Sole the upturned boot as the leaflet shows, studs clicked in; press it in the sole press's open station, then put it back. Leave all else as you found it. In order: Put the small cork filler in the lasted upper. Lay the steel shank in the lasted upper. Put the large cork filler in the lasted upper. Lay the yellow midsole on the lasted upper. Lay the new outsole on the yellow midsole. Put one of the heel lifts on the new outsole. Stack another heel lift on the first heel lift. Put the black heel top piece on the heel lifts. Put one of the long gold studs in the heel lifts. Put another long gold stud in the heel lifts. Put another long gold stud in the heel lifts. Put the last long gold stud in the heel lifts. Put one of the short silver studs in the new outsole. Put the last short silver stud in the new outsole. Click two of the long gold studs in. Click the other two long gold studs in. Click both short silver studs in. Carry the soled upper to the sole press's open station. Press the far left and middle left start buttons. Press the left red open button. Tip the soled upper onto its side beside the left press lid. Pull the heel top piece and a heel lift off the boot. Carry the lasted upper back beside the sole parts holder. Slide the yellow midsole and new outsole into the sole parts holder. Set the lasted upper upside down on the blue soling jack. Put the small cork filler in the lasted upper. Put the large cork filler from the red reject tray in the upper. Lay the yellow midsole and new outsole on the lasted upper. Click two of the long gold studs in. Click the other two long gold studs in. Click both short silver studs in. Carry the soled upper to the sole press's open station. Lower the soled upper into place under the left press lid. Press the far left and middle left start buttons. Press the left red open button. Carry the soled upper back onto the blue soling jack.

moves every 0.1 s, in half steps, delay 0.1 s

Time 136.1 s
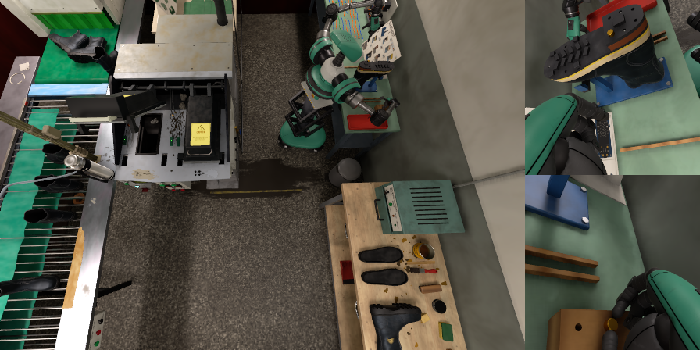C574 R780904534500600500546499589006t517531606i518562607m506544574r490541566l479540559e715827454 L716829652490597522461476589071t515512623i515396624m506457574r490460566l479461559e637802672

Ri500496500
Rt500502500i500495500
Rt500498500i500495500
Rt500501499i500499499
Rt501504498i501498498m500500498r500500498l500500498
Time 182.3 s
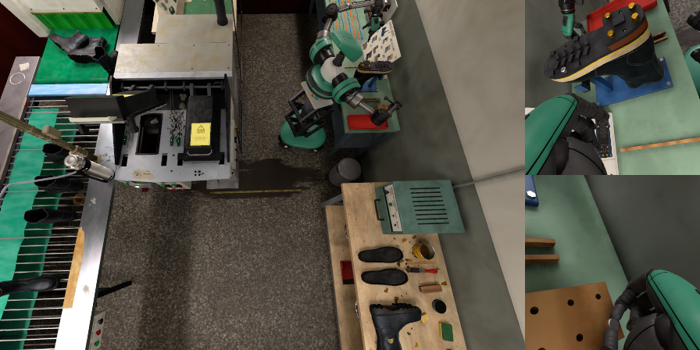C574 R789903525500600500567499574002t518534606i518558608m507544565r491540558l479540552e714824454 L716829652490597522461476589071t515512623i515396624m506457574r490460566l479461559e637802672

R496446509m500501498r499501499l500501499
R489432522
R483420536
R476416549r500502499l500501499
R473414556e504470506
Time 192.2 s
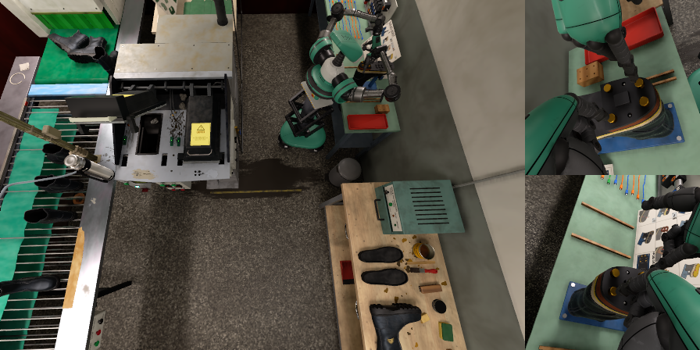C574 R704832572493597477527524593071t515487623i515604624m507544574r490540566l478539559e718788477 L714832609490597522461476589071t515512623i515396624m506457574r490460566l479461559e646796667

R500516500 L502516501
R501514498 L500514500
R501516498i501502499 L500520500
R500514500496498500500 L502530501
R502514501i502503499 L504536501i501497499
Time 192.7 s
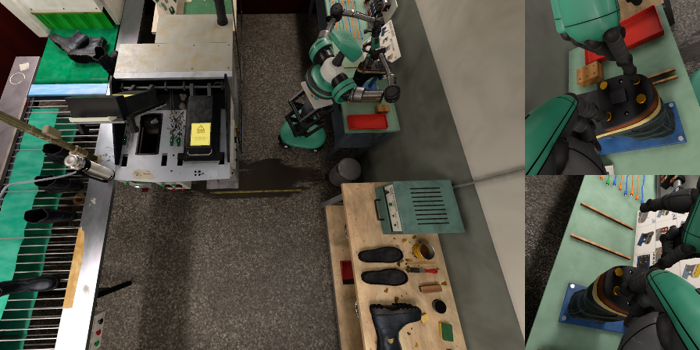C574 R703835572494598479527522594071t515487623i514604624m507544574r490540566l478539559e718789476 L714835609492597521461478589071t515512623i514397624m506457574r490460566l479461559e645798668

L503538503i502496499
L503540503i502495498
Ri504504499 Li503495498
Ri504505499 Li503495498
Ri505505499 Li503494498
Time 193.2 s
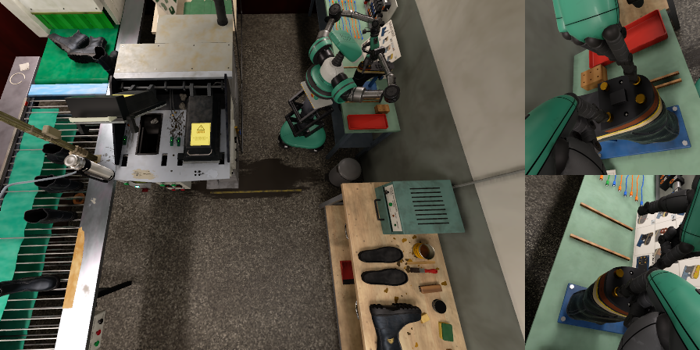C574 R703835573495598479527521594071t515487623i513604624m507544574r490540566l478539559e718789476 L714836609495598517460483590070t515512623i514397624m506457574r490460566l479461559e643800669

Li503493498
Ri505504499 L504534500i503492497
R504518500i505504499 L504530500i504491497
R504522500i505503499 L504524500
R504526500 L504514500
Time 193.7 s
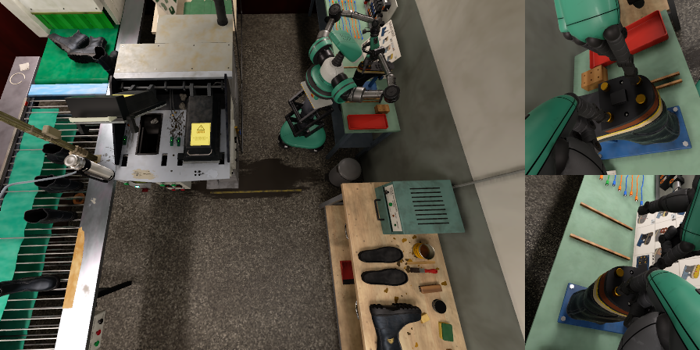C574 R703835573495598479527521594072t515487623i515606623m507544574r490540566l478539559e718790476 L714836609495598516460483590070t515512623i514397624m506457574r490460566l479461559e643800669

R503532499 L503508497i504492497
R501534496 L503508497i504492497
R501536496 L503508499
Ri504506498 Li503492497
hold
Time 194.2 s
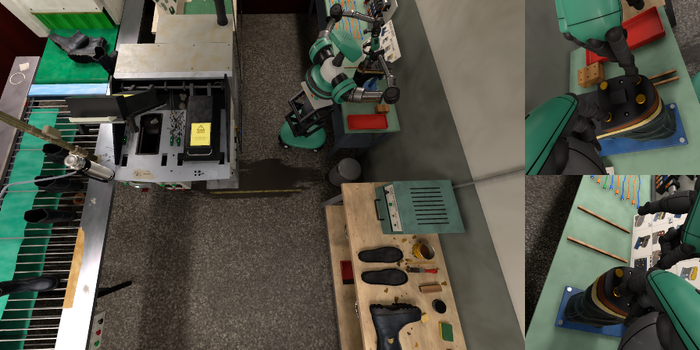C574 R704836573496598483527517595071t515487623i516604624m507544574r490540566l478539559e718791475 L714835609492598520461478589071t515512623i516395624m506457574r490460566l479461559e645799668

hold
R501534498484500507500 Li503493497
R501528498 L504508501
R503518499 L504506501
R503506499 L504502501e502490494
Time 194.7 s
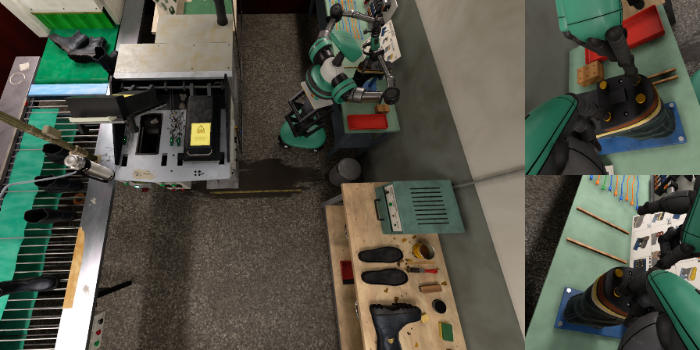C574 R703836573496599484528517595072t515487623i516605624m507544574r490540566l478539559e718791474 L714835609492597521461478589072t515512623i516394624m506457574r490460566l479461559e645799668

R502496501i503505498e499484519 L502498501i502494497
R504484500 L496486499
R513470499 L486472497i500494497
R530468495i499503498 L469468492i499498499
R552482493i497501499 L446480485i498501500
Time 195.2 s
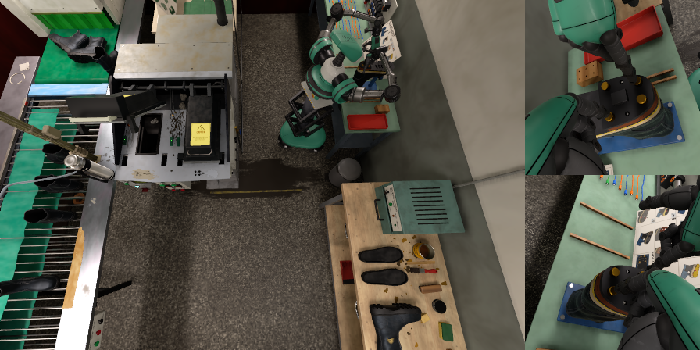C574 R705832572494597478527523594072t515487623i519606624m507544574r490540566l478539559e718789476 L713832609491597522461476589073t515512623i518392623m506457574r490460566l479461559e645797667

R561498492i497500500 L439496485i498502500e463496513
R552510493 L451508487
R532510495 L471512493
R513506499 L486508497
hold
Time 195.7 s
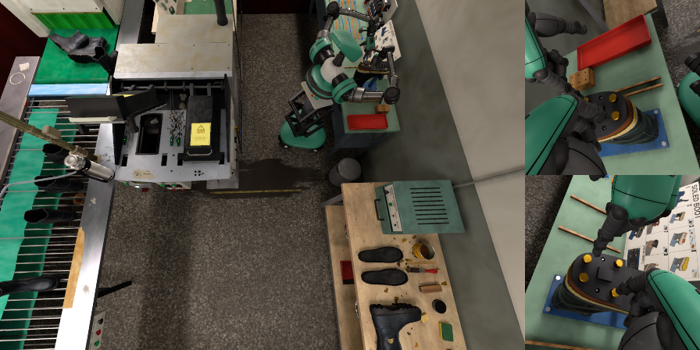C574 R717831571493597477527524593072t515487623i515606624m507544574r490540566l478539559e719792475 L702831606491597522461476589070t515512623i515398625m506457574r490460566l479461559e637797670

hold
hold
R500510500 L502510501
R498518499500502500500 L501518503499500502500
R498522499 L501522503
R498518499e499500497 L500518500
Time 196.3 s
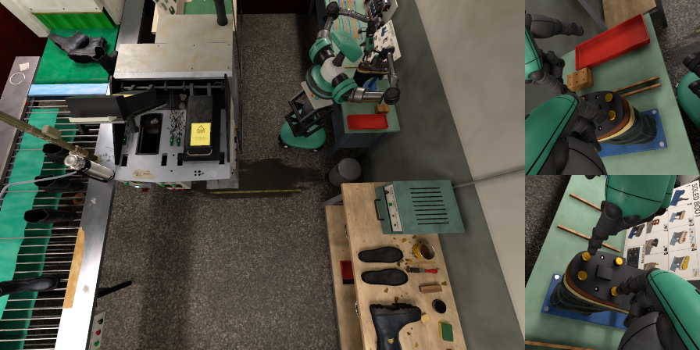C574 R717833571494597477527524593072t515487623i515606624m507544574r490540566l478539559e719793475 L701833606490597522462476589070t515512623i515398625m506457574r490460566l479461559e637798670

R500516500 L500514500
R500516500 L500518500i500495498
L502526501i501494498
L502536501i501493498
L501540503i502491497
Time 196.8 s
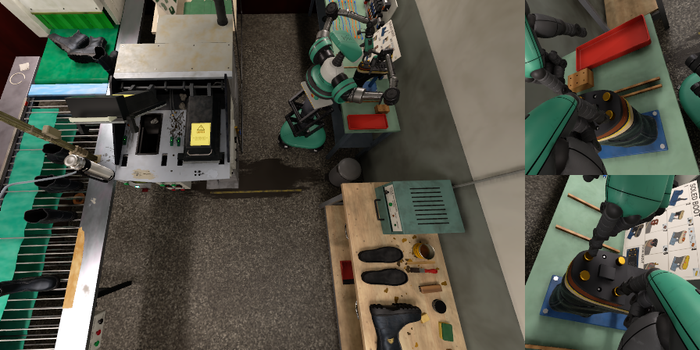C574 R717835571495598479528522594072t515487623i514606623m507544574r490540566l478539559e719793474 L701835606492598520461478589069t515512623i514400625m506457574r490460566l479461559e637799671

Ri502500500 L502540501i502490497
Ri503501500 L504540500i503491497
Li503491497
Ri504504499 Li503492497
Ri505505499
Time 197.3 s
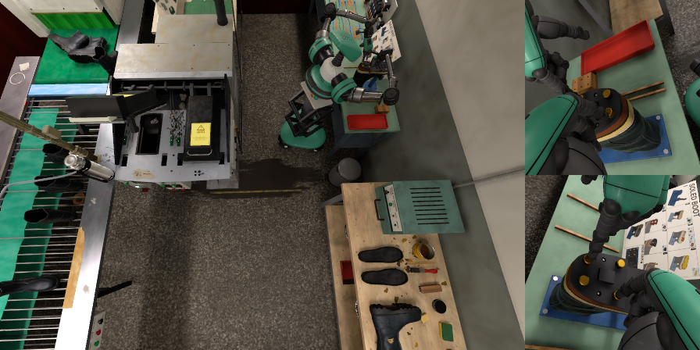C574 R717835571495598479528522593070t515487623i513602625m507544574r490540566l478539559e719793474 L701836606494599515461484590072t515512623i515394624m506457574r490460566l479461559e635801672

R504514501i505508498
R504516501i505510497 L504530501i499498499
R504520501i506511497 L504524501
R504526501i506511496 L504516500i499499499
R502532501i506511496 L504508500
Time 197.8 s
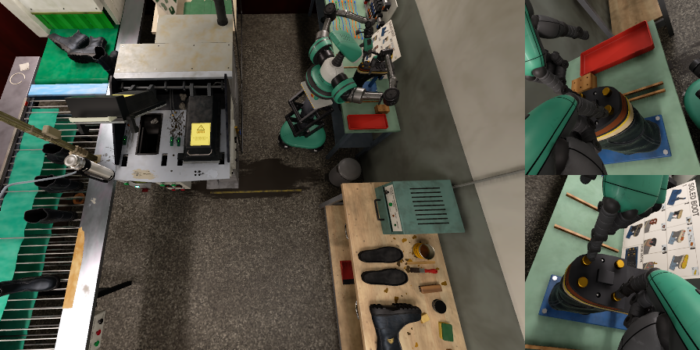C574 R717835571495598479529521593070t515487623i514601624m507544574r490540566l478539559e719793473 L701836606494599515461483591073t515512623i516392623m506457574r490460566l479461559e635801672

R500536500 L504506500i501497499
R501536498i505506498
Ri505501501 Li502493497
Ri504498502 Li502493497
Ri504495503 Li503493497
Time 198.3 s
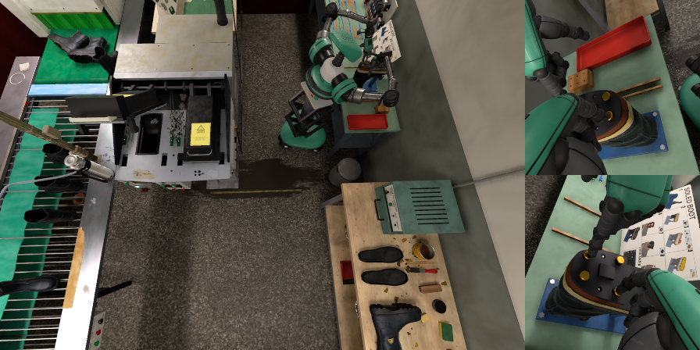C574 R717836571496598483529517594073t515487623i516607622m507544574r490540566l478539559e719795472 L701835606492598520461478589070t515512623i514397624m506457574r490460566l479461559e637800671

Ri504493503 Li503492497
Ri504491503
R499526497i504490504 Li503492497
R500516496i503489504 L503508499i503492497
R500504496i503489503 L503502499i503493497
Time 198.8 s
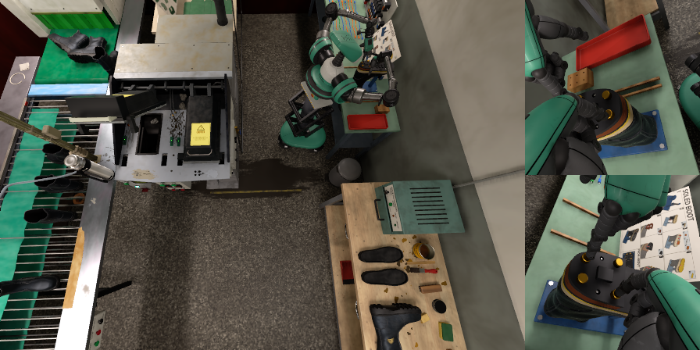C574 R717836572496599484529517594070t515487623i516602624m507544574r490540566l478539559e719795472 L701835606491598520461478589071t515512623i515395624m506457574r490460566l479461559e637800671

R499496497 L504496501
R508482497 L514484503i501497498e511482489
R523468496 L530470506i499498499
R556468494i500500501e502492512 L559470508i498500500
R588486494i497511498e506502511 L590486512i498502500
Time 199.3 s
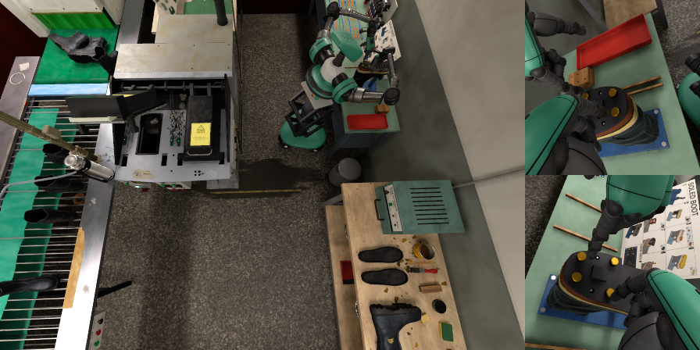C574 R720832571494597478528523593065t515487623i519592627m507544574r490540566l478539559e719793474 L704832607490597521462476589073t515512623i518392623m506457574r490460566l479461559e639797669

R609500496i497512497e512510513 L609502518i498502501
R614506496i497509497e513512516 L615506520
R609506496e516516519 L615502520
R599514494e518518524 L611504518
R571528496i500501500e514518514 L607506517
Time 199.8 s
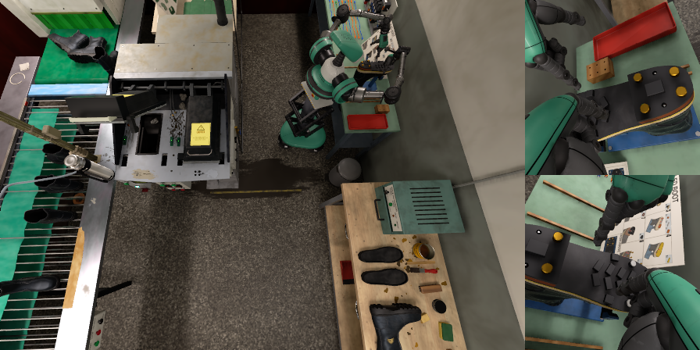C574 R748831570493597477527524593072t515487623i515605624m507544574r490540566l478539559e723796479 L733830612489597522462476589072t515512623i515394623m506457574r490460566l479461559e661796656

R534544496e508518501 L603514517
R507540498e504514495 L575528512
L536546506
L510540502
hold
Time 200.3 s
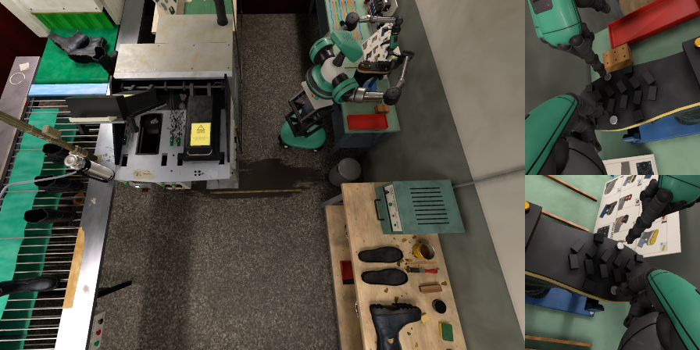C574 R755838569493597477527524593071t515487623i515604624m507544574r490540566l478539559e724799479 L752835615490597522462476589072t515512623i515394623m506457574r490460566l479461559e672800647

hold
L500500500500500500500
hold
hold
R502508501 L500506500
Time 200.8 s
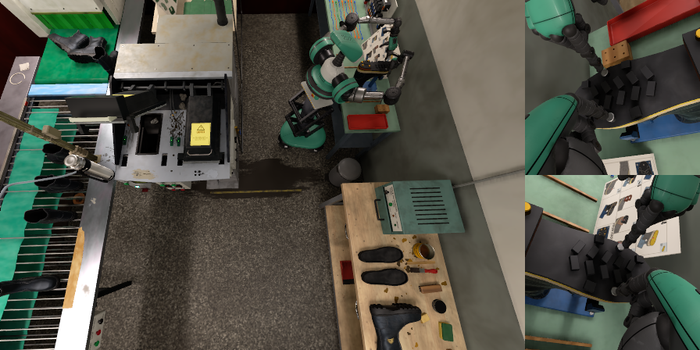C574 R755838569494597477527524593071t515487623i515604624m507544574r490540566l478539559e724799479 L752838615490597522462476589072t515512623i515394623m506457574r490460566l479461559e672801647

R504516501 L500512500501500498500
R502520501 L499516502
R500518500 L499518502
R500522500 L500520500
R500530500497500501500i501502499 L502526501
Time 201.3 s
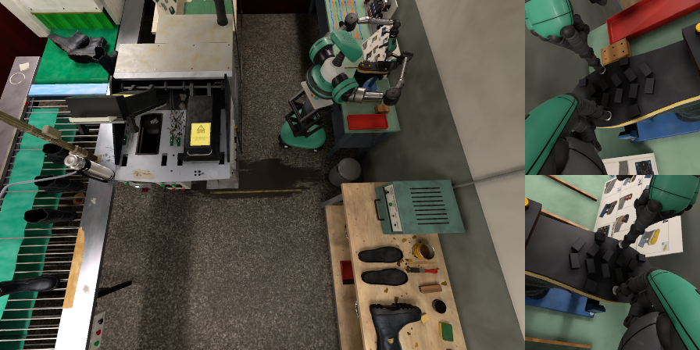C574 R755840570494597478528523593071t515487623i515604624m507544574r490540566l478539559e724800479 L752840615491597522461476589072t515512623i515393623m506457574r490460566l479461559e672802648

L503530503
Ri502503499 L503534503i502501501
Ri503503499 L505536504i503501501
L505536504i504501501
R504524500i504504499 L505536504
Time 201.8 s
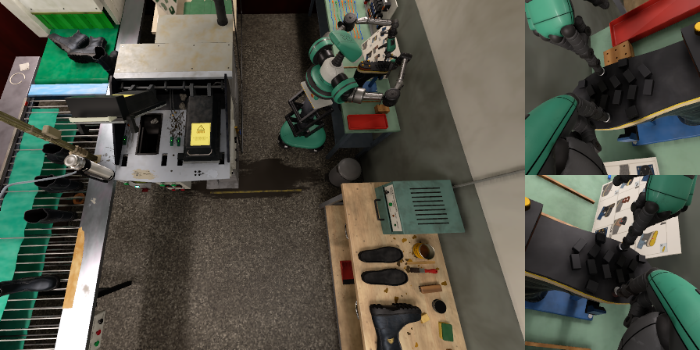C574 R754841570495598481528520594071t515487623i513603624m507544574r490540566l478539559e724801478 L751842615494598519460480590072t515512623i513395623m506457574r490460566l479461559e671803650

hold
Ri505505499 L505534504510502508500i505500500
hold
Ri505505499 Li505499500
Ri505504499 Li506498500
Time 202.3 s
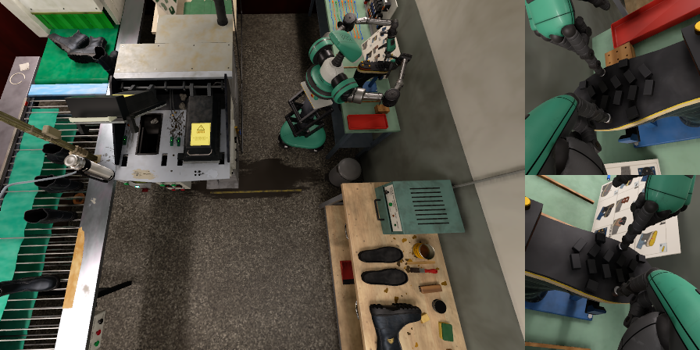C574 R754841570496598481529520594072t515487623i514605624m507544574r490540566l478539559e724801477 L752842614495598518461481590071t515512623i514396624m506457574r490460566l479461559e671804651

R505528504i505503499 L504530506
R505530504 L504526506i506496499
R504532501i505503499 L502522505
R504534501 L503518503
R502538501
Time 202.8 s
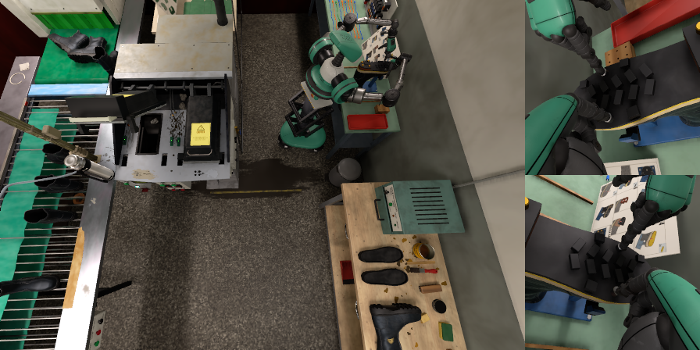C574 R755841570496598482529519594071t515487623i515604624m507544574r490540566l478539559e724801477 L752841615494598519461480590071t515512623i515395624m506457574r490460566l479461559e671804650

R502540501 Li505497499
Ri505506498
R502540501
L503520503i505496499
Ri504507497
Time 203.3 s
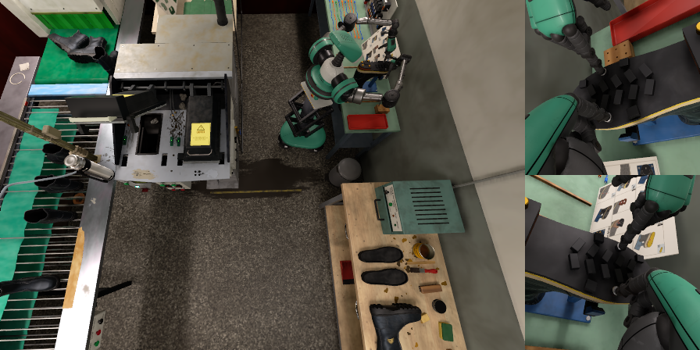C574 R755841570496599484529517594071t515487623i516604624m507544574r490540566l478539559e724802476 L752841615493598520460479589071t515512623i515396624m506457574r490460566l479461559e671803650

hold
R501530503 L503514503e502492490
R501520503i504508497 L503506503
R501508503 L504500501
R501498503i503509496 L502496501
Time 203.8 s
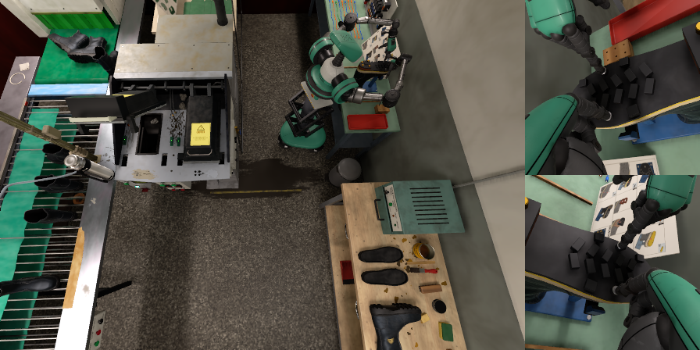C574 R755841570495598482529519594072t515487623i516605624m507544574r490540566l478539559e724802477 L752841615492597521461478589072t515512623i517394624m506457574r490460566l479461559e671802649

R499482502i503509496 L500482500i502498499
R499466502i502509496 L497466501i501498499
R497466501i499503498e497478514 L498466499i498499499
Ri497498500 Li496499499
Ri497497501
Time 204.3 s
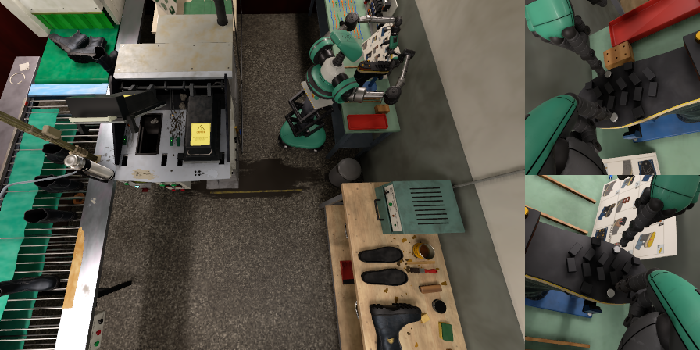C574 R755835570494597477527524593073t515487623i518608623m507544574r490540566l478539559e724799480 L752835615491597522462476589071t515512623i518396625m506457574r490460566l479461559e672800647

Ri498499500
Li499497499
R500500500
hold
hold
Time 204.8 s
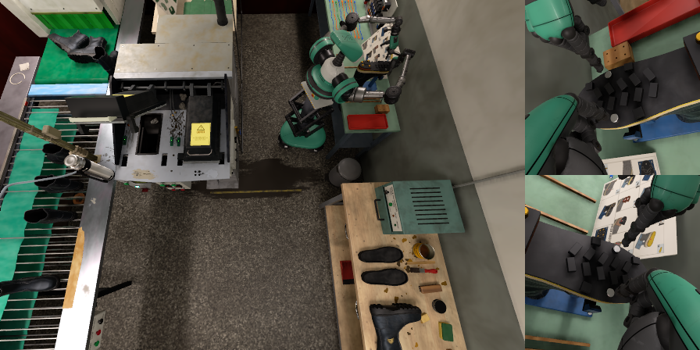C574 R755835570494597477527524593071t515487623i516603625m507544574r490540566l478539559e724798480 L752835615491597523462476589071t515512623i515395624m506457574r490460566l479461559e672800647

L499502502
hold
hold
hold
hold
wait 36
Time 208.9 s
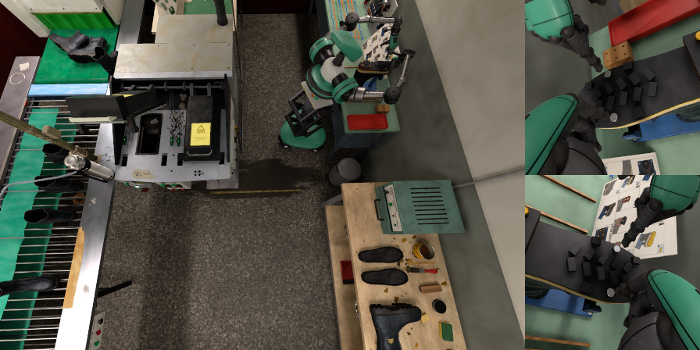C574 R755835570494597477527524593071t515487623i515604624m507544574r490540566l478539559e724798480 L752835615491597523462476589072t515512623i515395624m506457574r490460566l479461559e672800647

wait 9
Li501500500m500500501
Li502499500m499498515r500501506l500500502
Li504499500m498483537r499495532l501503517
Li505499500m498451547r496465553l498485542
Lm499442533r495442547l494450545
Li502500500m500460512r497445524l492437525
Lm500479501r502469504l494453502
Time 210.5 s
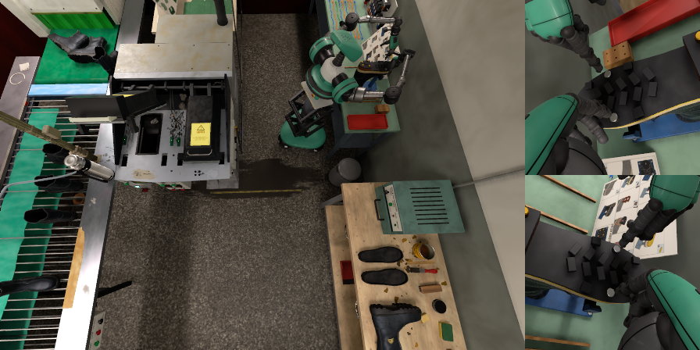C574 R755835570494597477527524593071t515487623i515604624m507544574r490540566l478539559e724798480 L752835615491597523462476589093t515512623i520394624m504415625r486431619l477447603e672800647

Lr502484498l499480494
Lm500495500r501491498l500491495
Rt507504502i500505498m499500501
Rt536526501i502511495m499501517r500498506l501499502
Rt557556488i507527485m497533547r498509535l499501519
